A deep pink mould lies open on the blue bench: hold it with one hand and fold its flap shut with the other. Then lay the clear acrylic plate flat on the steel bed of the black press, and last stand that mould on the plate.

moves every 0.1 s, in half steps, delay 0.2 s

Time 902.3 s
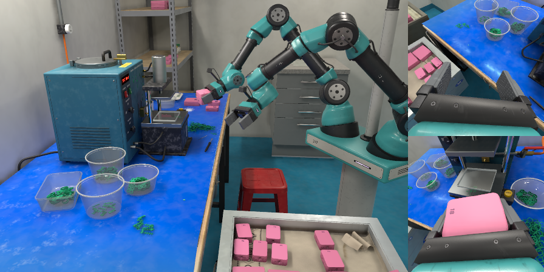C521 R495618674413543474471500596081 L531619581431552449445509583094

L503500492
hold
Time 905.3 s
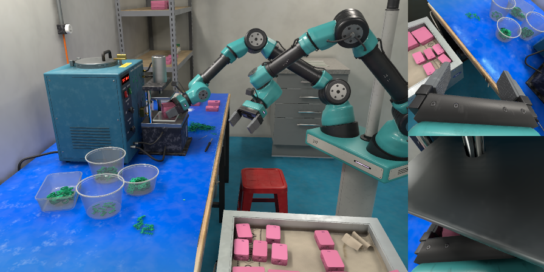C521 R454630663413542475472500596094 L534619576436557449438500578094

R572484521
R582476525
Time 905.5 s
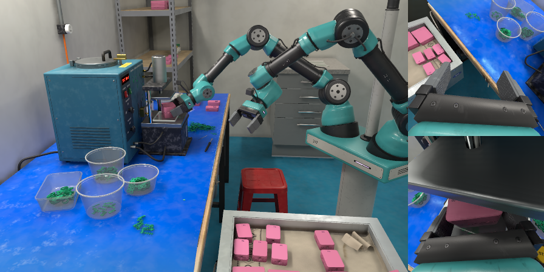C521 R461629665413542475472500596094 L534619576436557449438500578094

R590468526
R592464528
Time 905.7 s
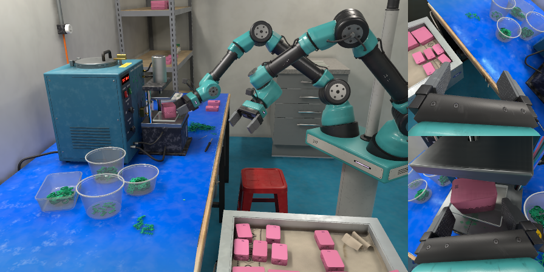C521 R469627667413542475472500596094 L534619576436557449438500578094

R596462530
R596464528
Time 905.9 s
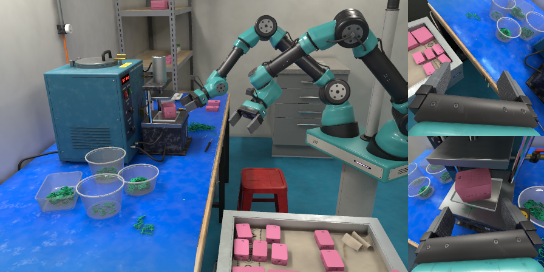C521 R479623670413542475472500596094 L534619576436557449438500578094

R574470521
R533486510
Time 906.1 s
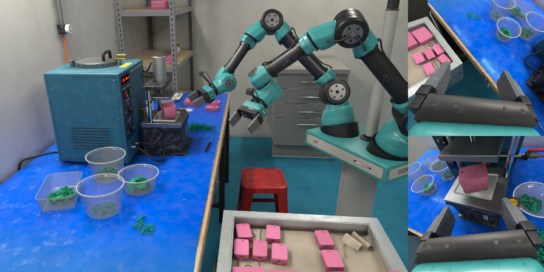C521 R490619673413542475472500596094 L534619576436557449438500578094

R506498502
hold
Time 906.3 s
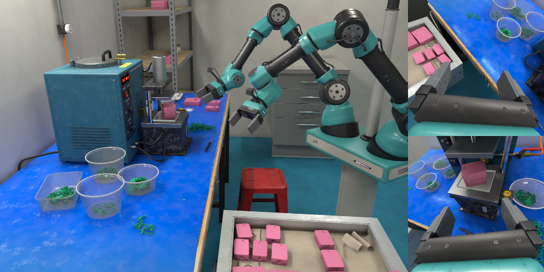C521 R497616675413542475472500596094 L534619576436557449438500578094

hold
hold
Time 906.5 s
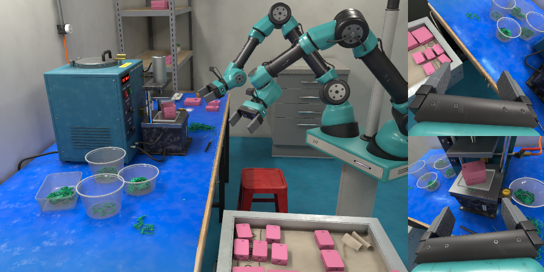C521 R497616675413542475472500596094 L534619576436557449438500578094

R500500500
hold
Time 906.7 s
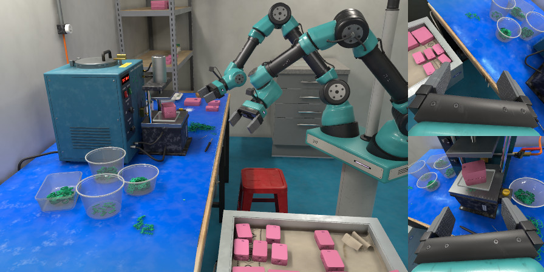C521 R497616675413542475472500596094 L534619576436557449438500578094

hold
hold
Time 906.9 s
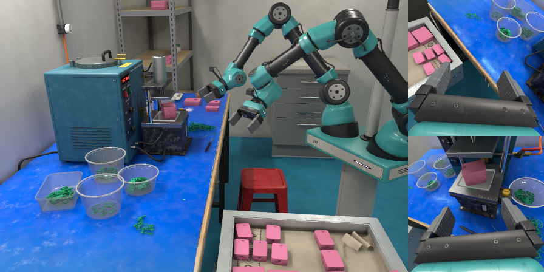C521 R497616675413542475472500596094 L534619576436557449438500578094

hold
hold
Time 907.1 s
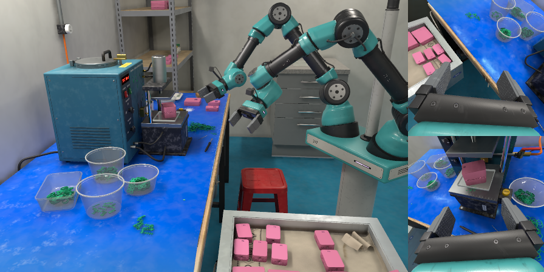C521 R497616675413542475472500596094 L534619576436557449438500578094

done
